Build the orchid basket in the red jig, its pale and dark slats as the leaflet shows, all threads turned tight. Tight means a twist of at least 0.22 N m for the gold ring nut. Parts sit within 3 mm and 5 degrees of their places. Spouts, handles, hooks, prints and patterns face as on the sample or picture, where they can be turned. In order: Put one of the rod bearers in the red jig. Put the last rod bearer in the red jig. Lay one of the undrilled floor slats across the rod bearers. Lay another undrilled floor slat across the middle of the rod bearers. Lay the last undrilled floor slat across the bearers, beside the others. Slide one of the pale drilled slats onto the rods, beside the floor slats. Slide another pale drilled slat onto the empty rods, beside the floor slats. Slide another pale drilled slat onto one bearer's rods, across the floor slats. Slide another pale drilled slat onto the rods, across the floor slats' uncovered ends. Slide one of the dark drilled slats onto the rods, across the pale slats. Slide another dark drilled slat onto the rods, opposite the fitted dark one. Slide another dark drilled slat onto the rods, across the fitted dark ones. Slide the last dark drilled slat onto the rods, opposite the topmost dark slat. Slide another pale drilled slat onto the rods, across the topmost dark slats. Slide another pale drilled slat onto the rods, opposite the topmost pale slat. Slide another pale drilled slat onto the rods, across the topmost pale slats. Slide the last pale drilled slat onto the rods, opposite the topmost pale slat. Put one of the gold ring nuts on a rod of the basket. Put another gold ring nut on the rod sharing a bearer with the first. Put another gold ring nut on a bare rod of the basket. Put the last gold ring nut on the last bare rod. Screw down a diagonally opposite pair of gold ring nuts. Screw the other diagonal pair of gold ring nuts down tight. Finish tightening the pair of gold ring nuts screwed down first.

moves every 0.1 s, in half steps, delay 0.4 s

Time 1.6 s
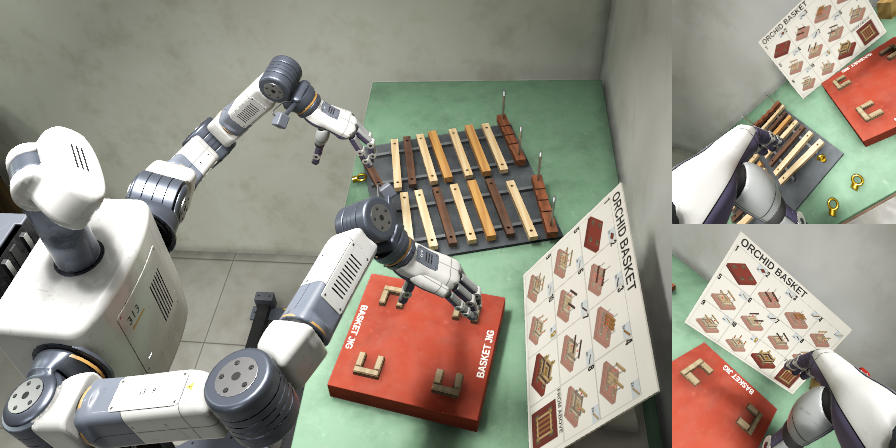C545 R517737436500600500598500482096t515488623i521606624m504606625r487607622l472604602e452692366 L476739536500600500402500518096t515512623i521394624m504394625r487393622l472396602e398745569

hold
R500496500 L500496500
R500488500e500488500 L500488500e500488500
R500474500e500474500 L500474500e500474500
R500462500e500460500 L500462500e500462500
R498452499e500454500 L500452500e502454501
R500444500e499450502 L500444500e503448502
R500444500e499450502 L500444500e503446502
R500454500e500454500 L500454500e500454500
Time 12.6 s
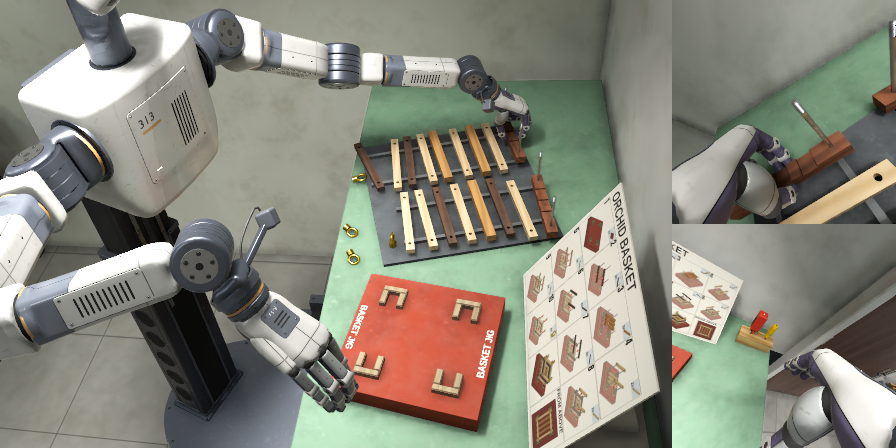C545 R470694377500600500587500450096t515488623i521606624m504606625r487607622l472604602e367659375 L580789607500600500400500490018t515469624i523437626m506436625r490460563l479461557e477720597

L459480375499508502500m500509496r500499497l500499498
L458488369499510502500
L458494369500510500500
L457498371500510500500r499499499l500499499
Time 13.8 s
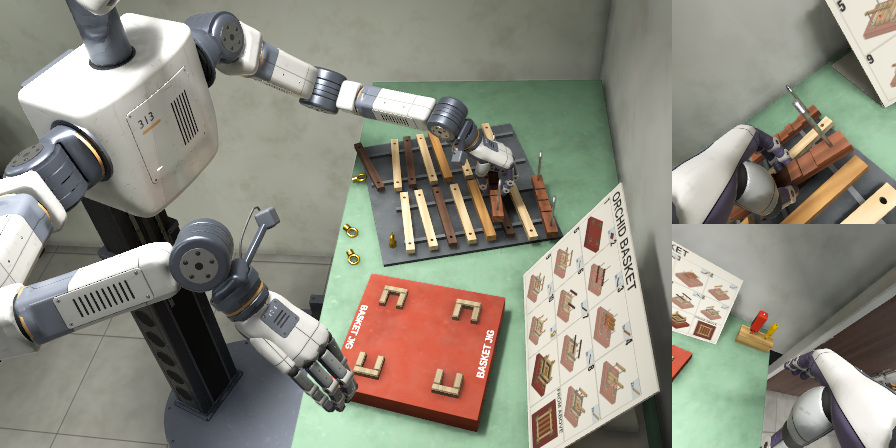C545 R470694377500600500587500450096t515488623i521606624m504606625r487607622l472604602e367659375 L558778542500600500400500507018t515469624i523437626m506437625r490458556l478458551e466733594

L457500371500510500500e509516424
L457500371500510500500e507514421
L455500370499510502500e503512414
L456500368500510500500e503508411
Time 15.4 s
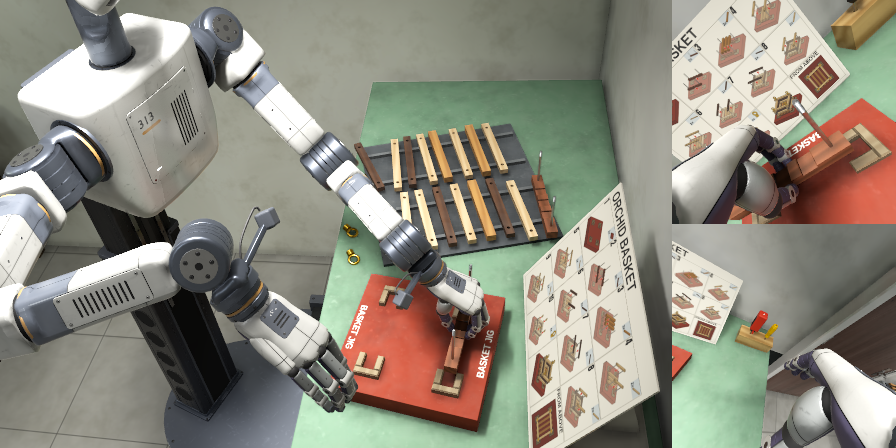C545 R470694377500600500587500450096t515488623i521606624m504606625r487607622l472604602e367659375 L528779451498600500405498531018t515469624i523437626m506437625r490457556l478458551e469737534

hold
hold
hold
L498502503498500499500
L498504503
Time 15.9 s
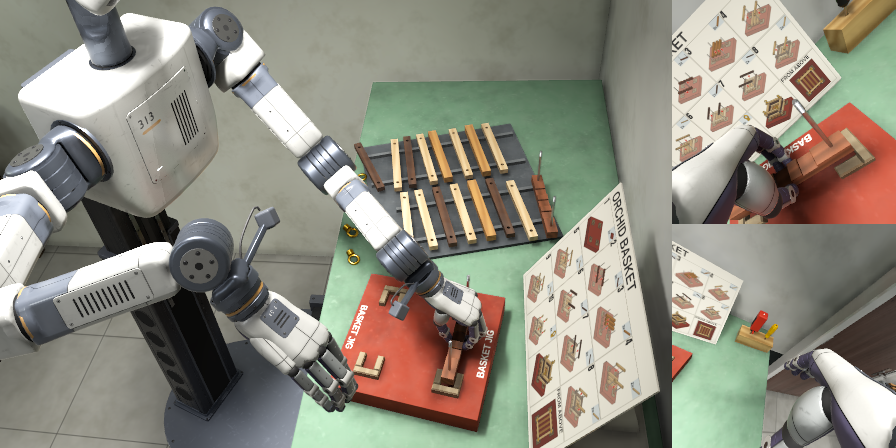C545 R470694377500600500587500450096t515488623i521606624m504606625r487607622l472604602e367659375 L526781446499600500405499531018t515469624i523437626m506437625r490457556l478458551e468736530

L498508503
L500508500
L500512500
L500512500
L500514500
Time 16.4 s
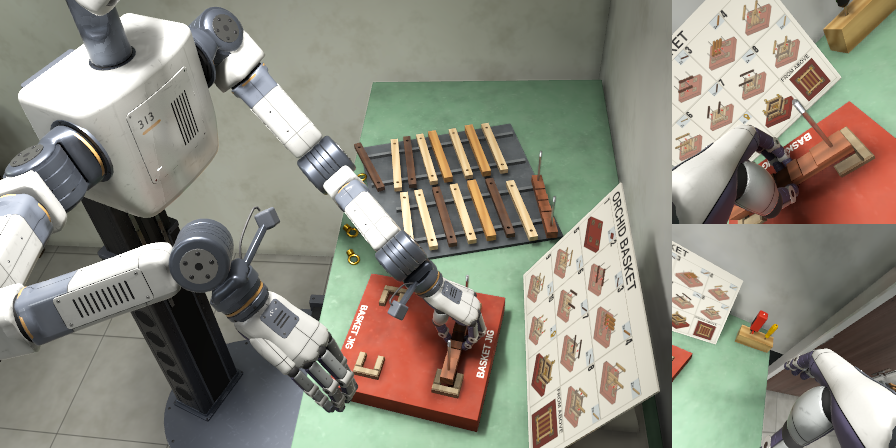C545 R470694377500600500587500450096t515488623i521606624m504606625r487607622l472604602e367659375 L526782447499600499405499531018t515469624i523437626m506437625r490457556l478458551e468737531

L500512500
L500512500
L499512502
L499512502
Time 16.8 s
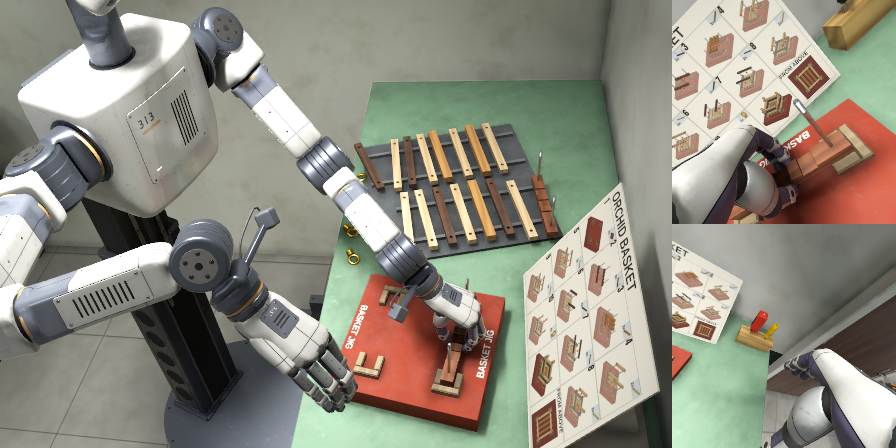C545 R470694377500600500587500450096t515488623i521606624m504606625r487607622l472604602e367659375 L526784447499600499405499531018t515469624i523437626m506437625r490457556l478458551e467737531

L499512502500500500500
hold
hold
hold
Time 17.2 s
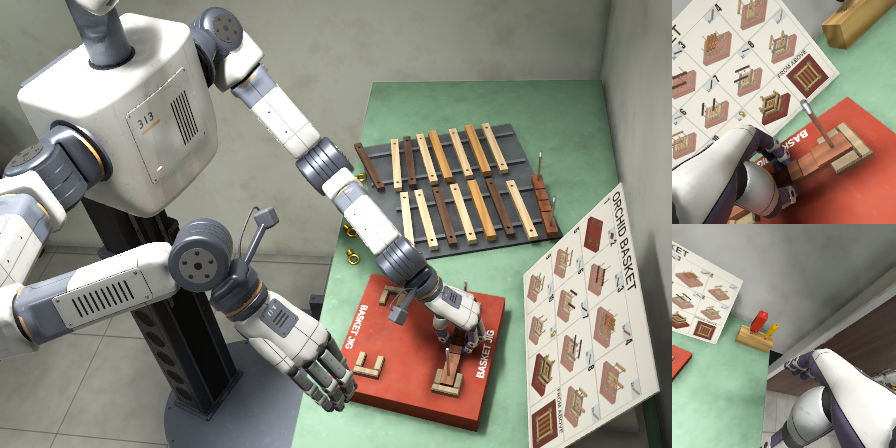C545 R470694377500600500587500450096t515488623i521606624m504606625r487607622l472604602e367659375 L526785446500600499405500532018t515470624i523437626m506437624r490457556l478458551e467737531

L502512501
hold
L502510501500498500500
L499506502500496500500
L498506503500498500500
L498508503502502501500
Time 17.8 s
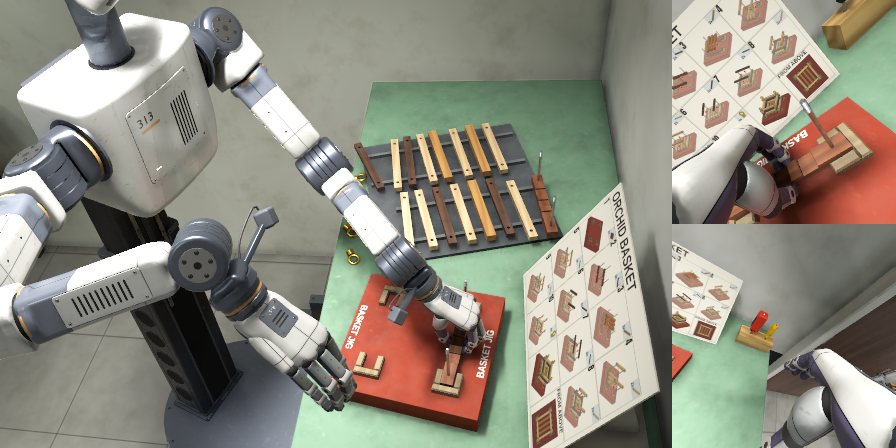C545 R469694377500600500587500450096t515488623i521606624m504606625r487607622l472604602e367659375 L526786446500600499405500532018t515470624i523437626m506437624r490457556l478458551e467737531

L499508502502506501500
hold
L502510501
L502510501502498501500
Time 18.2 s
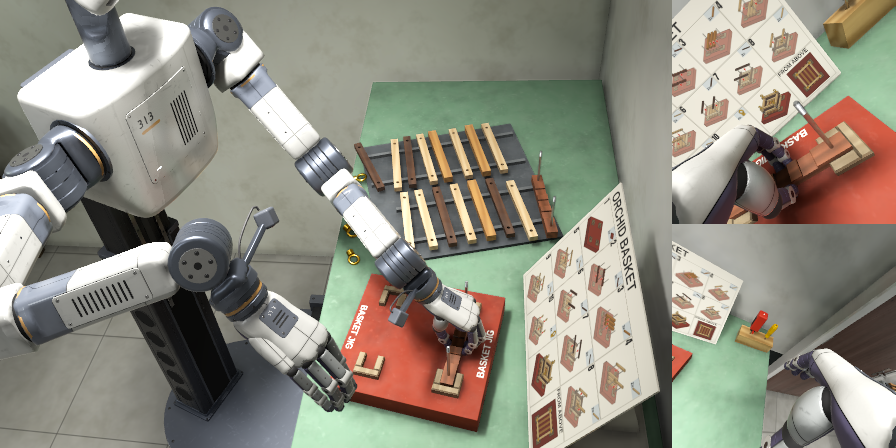C545 R470694377500600500587500450096t515488623i521606624m504606625r487607622l472604602e367659375 L526786446500600498405501530018t514470624i523438625m506437625r490457556l478458551e467738530

L499510502
L498512503
L499512502
hold
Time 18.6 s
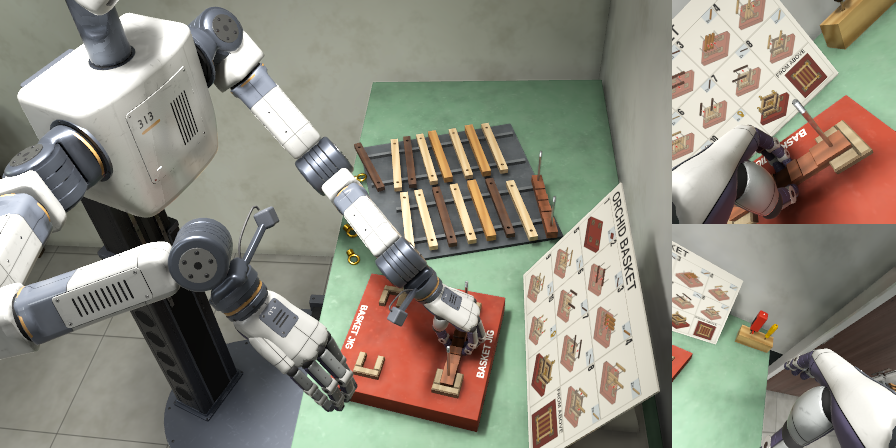C545 R470694377500600500587500450096t515488623i521606624m504606625r487607622l472604602e367659375 L526786446500600499405501533018t515470624i523438625m506437624r490457556l478458551e467738531

hold
hold
L503502499500500500500
hold
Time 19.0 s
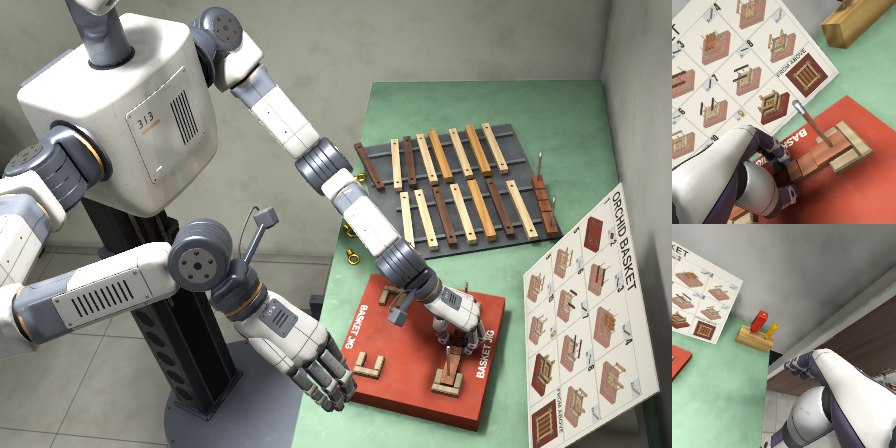C545 R469694377500600500587500450096t515488623i521606624m504606625r487607622l472604602e367659375 L526786446500600499405501532018t515470624i523438625m506437624r490457556l478458551e467738531

hold
hold
hold
L500500500
hold
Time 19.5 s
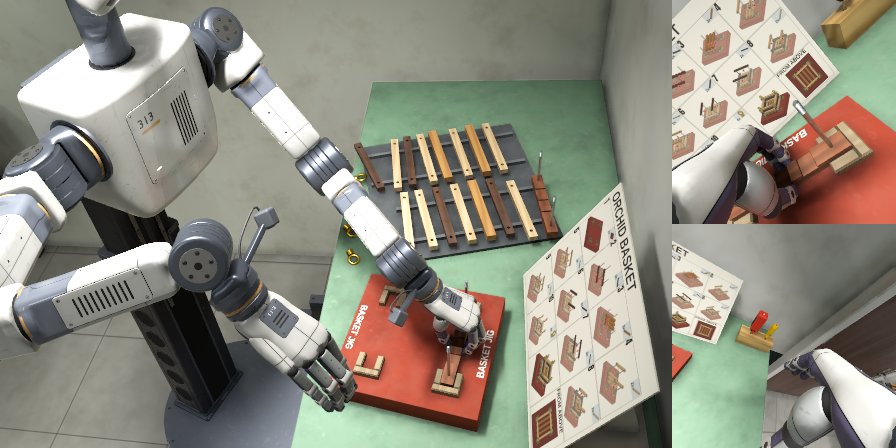C545 R470694377500600500587500450096t515488623i521606624m504606625r487607622l472604602e367659375 L526786446500600499405501532018t515470624i523438625m506437624r490457556l478458551e467738531

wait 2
L500502500t501487497i500507498m499505499
L499508502t500498500i500501500m500501500
L498512503t500502500i500498500m500498500
Lt500504500i499496500m500496500
Lt500506500i499493500m500495500r500501501l500501501
R501502498 L499512502t500507501i500493500m500495500r500501502l501502504
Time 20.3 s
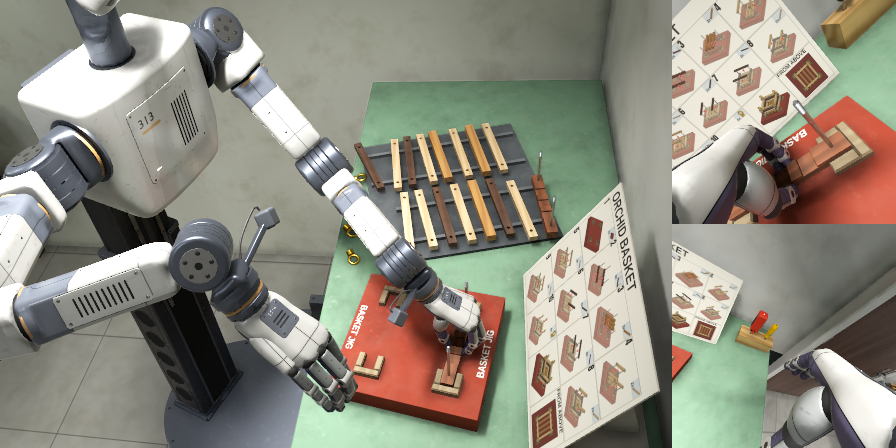C545 R470694377500600500587500450096t515488623i521606624m504606625r487607622l472604602e367659375 L526786446500600499405501532018t515470624i523438626m506437625r490457556l478458551e467738531

Lt500508501i500493500m500496500r500502506l500501503
Lt501509501i501493500m500496500r500501504l501502505
Lt501510501r500501507l500500503
Lt500511502m500498501l500500503
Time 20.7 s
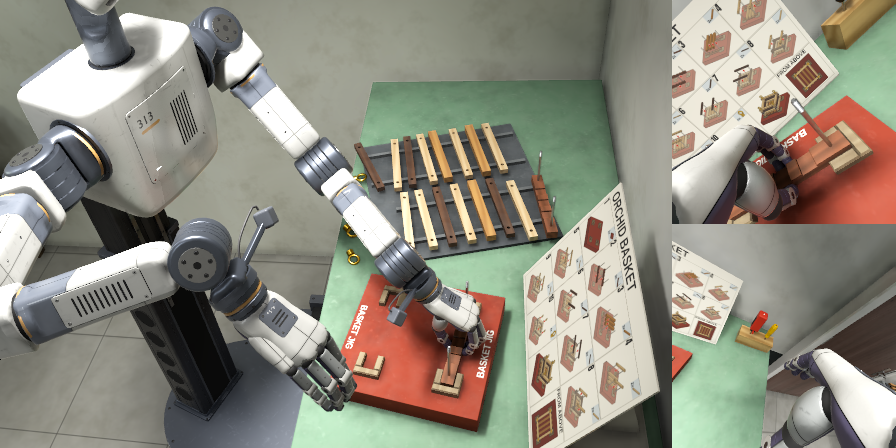C545 R469694377500600500587500450096t515488623i521606624m504606625r487607622l472604602e367659375 L526786446501600498405501532022t515471623i523435625m506433625r490457556l478458551e467738531

L497504501t500505501r500501504l501501503
L497490501t500496500i500503500m500502500r500500501l501501502
L499466502t501487497i499508499m500506498r500500497l501500499
L504432505t502480495i499511498m500510497r500500497l501500497
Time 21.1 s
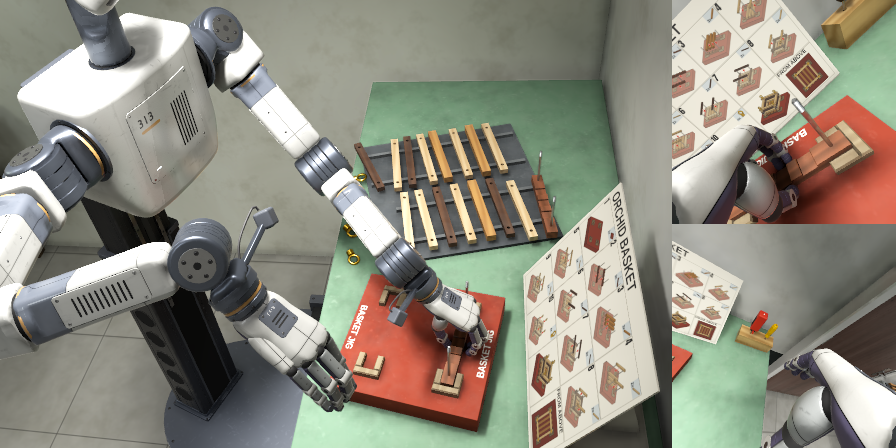C545 R469694377500600500587500450096t515488623i521606624m504606625r487607622l472604602e367659375 L526786447501600498405501532029t515473623i523428625m506429625r490459562l478460556e467738531

L512404516500498500500t500506502i500499501m500499501r500500501l500500501
L523386536502496501500t499513503m500495502r500500502l500500502
L539386560502494501500l500500502e551472539
L558404587500492500500r500500501l500500501e561468566
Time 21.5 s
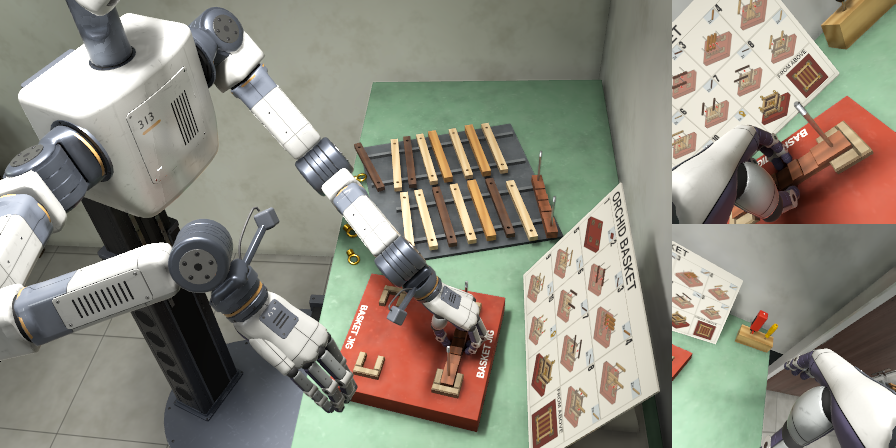C545 R470694377500600500587500450096t515488623i521606624m504606625r487607622l472604602e367659375 L526784447500600499405500532025t515470623i523430625m506431625r490460565l479461558e467738531

L569436609500490500500t500502500e545480574
L575466622501490503500
L579484627501490503500
L581496628502488501500
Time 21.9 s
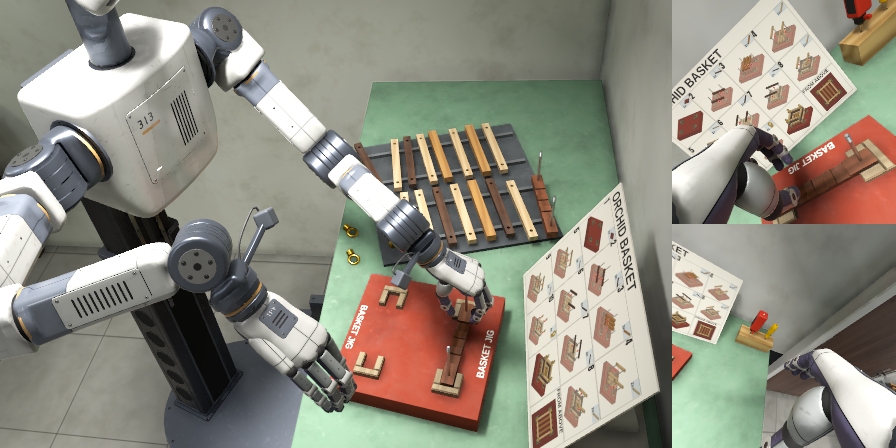C545 R469694377500600500587500450096t515488623i521606624m504606625r487607622l472604602e367659375 L529767451500600499405500530028t515473624i523430626m506431625r490460565l479461559e473735535

L581500628500488500500
L581500628500488500500
L581500628500488500500
L579500627501488498500
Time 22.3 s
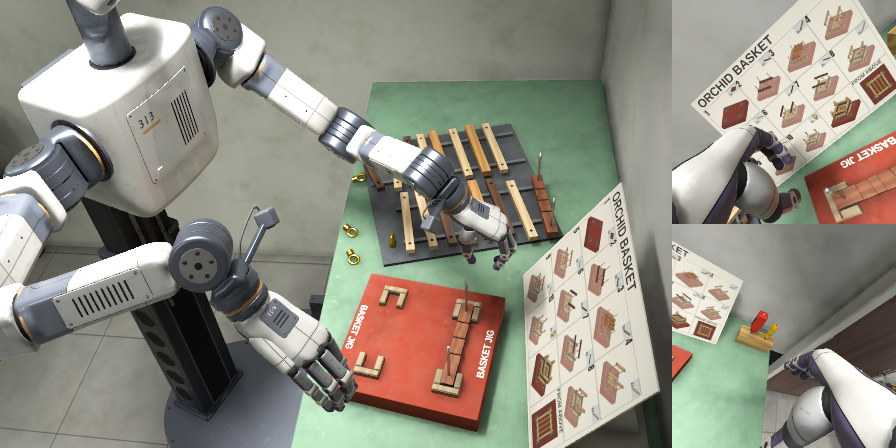C545 R470694377500600500587500450096t515488623i521606624m504606625r487607622l472604602e367659375 L544755475499600499403500523032t515476624i523430626m506430625r490460566l479461559e480732550

L581502628501488498500e514474559
L581508628501488498500e515470555
L580520625500488500500
L574544616500490500500
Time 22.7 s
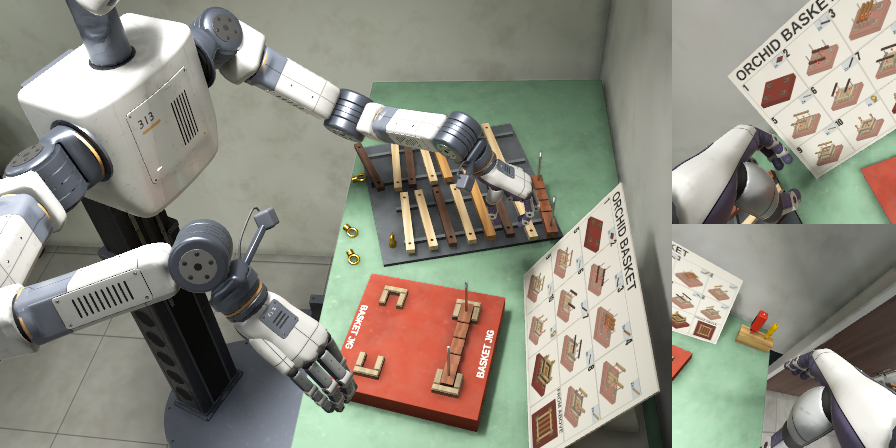C545 R470694377500600500587500450096t515488623i521606624m504606625r487607622l472604602e367659375 L560755500499600499401499515032t515476624i523429626m506430625r490460566l479461559e482729564

L564570604502492501500
L550598585503492499500
L536612558501494498500
L520608533501496498500
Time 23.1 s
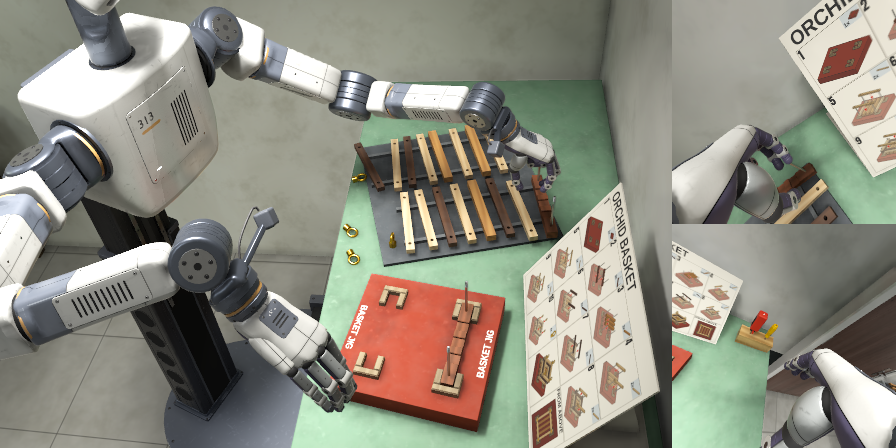C545 R470694377500600500587500450096t515488623i521606624m504606625r487607622l472604602e367659375 L575756525500600499400500507032t515476624i523429626m506430625r490460566l479461559e485724574

L510588515
L502564504
L500540500
hold
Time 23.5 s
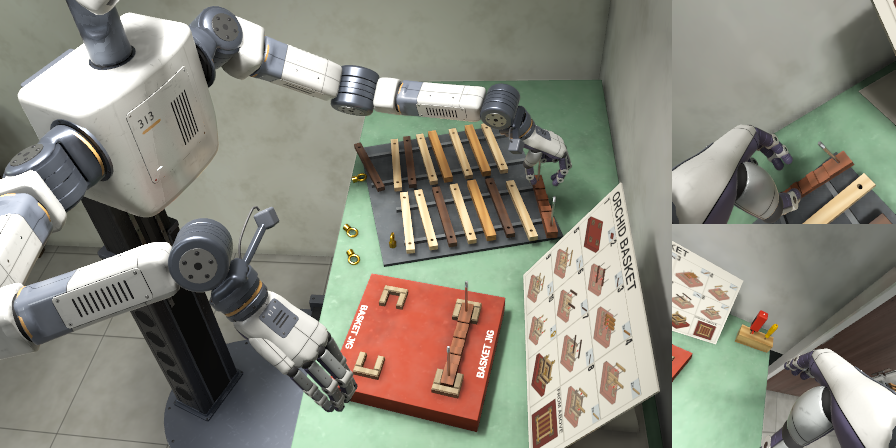C545 R470694377500600500587500450096t515488623i521606624m504606625r487607622l472604602e367659375 L585770541499600500400499503032t515476624i523429626m506430625r490460566l479461559e485723575

hold
hold
L502508497498500499500
L503516495
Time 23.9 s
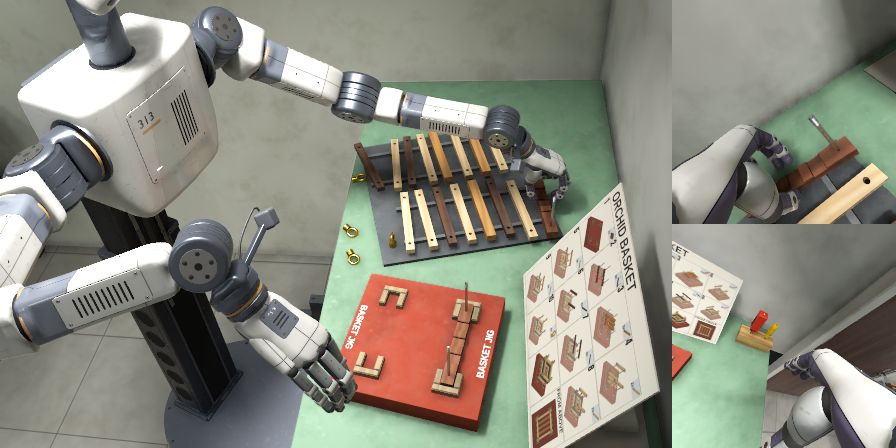C545 R470694377500600500587500450096t515488623i521606624m504606625r487607622l472604602e367659375 L587787544499600500400499501032t515476624i523429626m506430625r490460566l479461559e486724570

L503522495
L502522497t500495500i500506500m500505500
L501520498
L500514500i500507499m500505500
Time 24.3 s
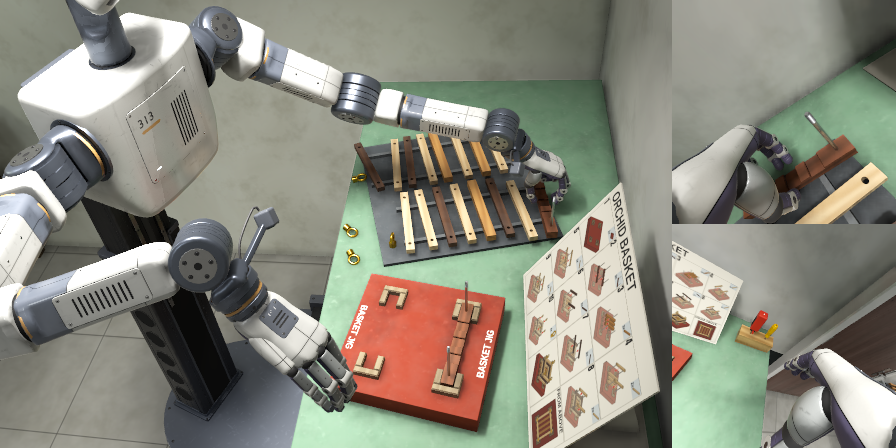C545 R470694377500600500587500450096t515488623i521606624m504606625r487607622l472604602e367659375 L587788544500600500400500501032t515476624i523429626m506430625r490460566l479461559e486724569

L500508500t500496500i500507499m500505500
L500504500t500496500i500504500m500505500
Lt500501500i500499500m500505500
Lt501495499i500502499m500502499
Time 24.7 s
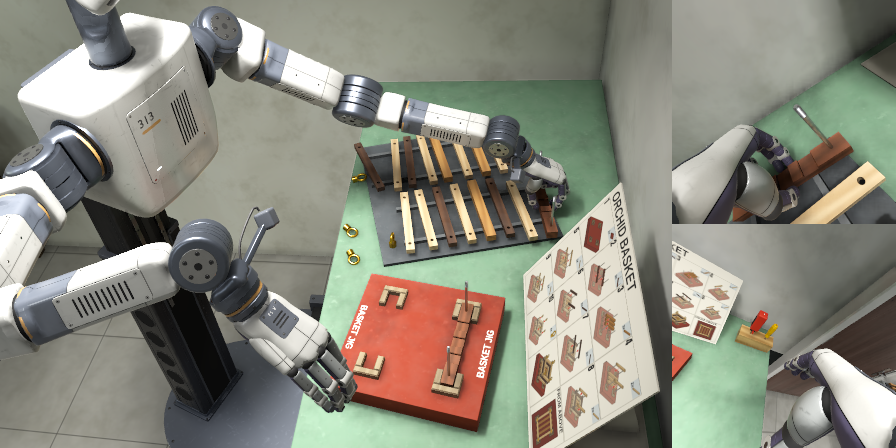C545 R470694377500600500587500450096t515488623i521606624m504606625r487607622l472604602e367659375 L588792543500600500400500501023t515472624i523435626m506434625r490460566l479461559e486724567

Lt501486496i499507498m500505497r500500497l500500498
L497494501t502478493i499510497m499508496
L498478499t502478493i498510497m499509496r500500497l501500497
L492460493500502500500t502478493i498511497m499510496r500500497
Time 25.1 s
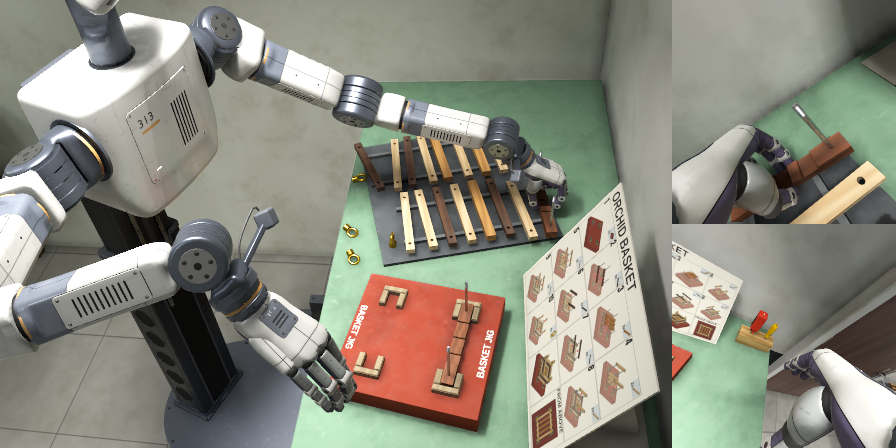C545 R469694377500600500587500450096t515488623i521606624m504606625r487607622l472604602e367659375 L588793543500600500400500501021t515473625i524437626m506437626r490460566l479461559e487724566

L479446481t502479493m500510496r500500497l501499498
L455448462500504500500r500500497l501499498
L434454443500506500500i499511496r500500497l500500498
L414466425500508500500l500500498
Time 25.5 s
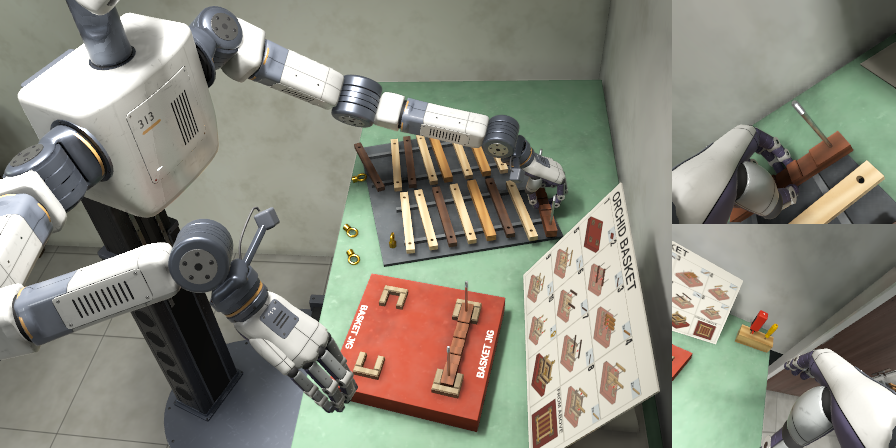C545 R470694377500600500587500450096t515488623i521606624m504606625r487607622l472604602e367659375 L588790543500600500400500502018t515470624i524438625m506437625r490460563l479461557e486724567

R500500500 L404476414499508502500r500499497l500500498e459534523
L397486410499508502500e462532513
L397494410499510502500l500499498
L395498409499510502500
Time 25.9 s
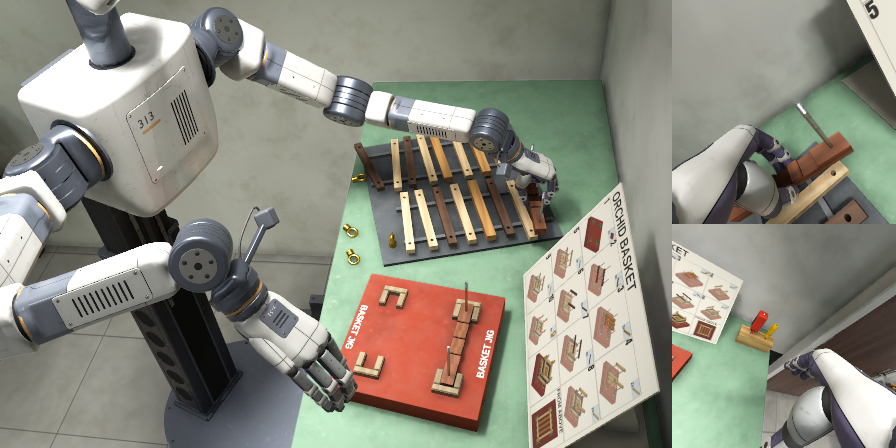C545 R470694377500600500587500450096t515488623i521606624m504606625r487607622l472604602e367659375 L578781535500600500400500505018t515470624i524438626m506437625r490460559l479460554e481728574

L396500408499512502500r499499499
L398500409500512500500
L398500409500512500500
L395500409501510503500r500498499l500499500
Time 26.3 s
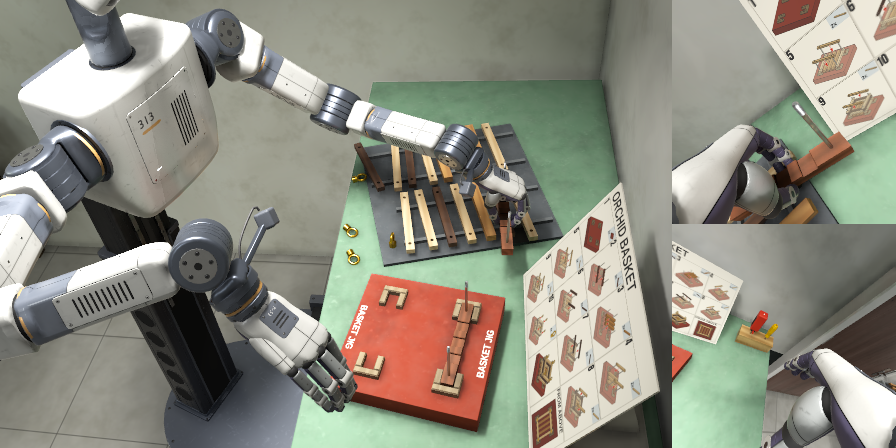C545 R470694377500600500587500450096t515488623i521606624m504606625r487607622l472604602e367659375 L558778518500600500401500510018t515470624i524438625m506437625r491459557l479459552e473735577

L395500409501510503500
L397500410500510500500e473522459
L399500411500510500500
L397500410500510500500
